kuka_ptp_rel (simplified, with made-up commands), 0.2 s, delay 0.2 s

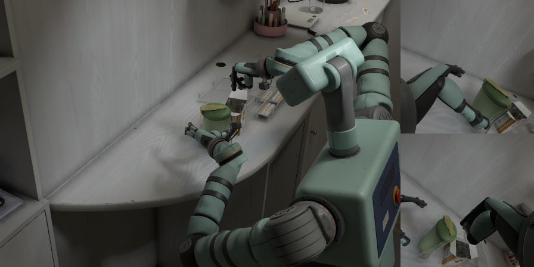R joints -25 118 61 135 -143 82 -119, 487 -278 247, 35 -6 -94, 92 -16 35, 0, tips 18 37 67, 15 40 104, 5 37 63. L joints 64 9 -53 101 10 -68 151, 529 -204 134, 24 -94 -26, -97 -25 0, 81, tips 13 20 98, 18 -99 98, 3 -100 99. Torso joints 140. Camera -103 1064 1063, 38 -74 -56, -88 -48 2

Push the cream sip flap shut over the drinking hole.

; hold
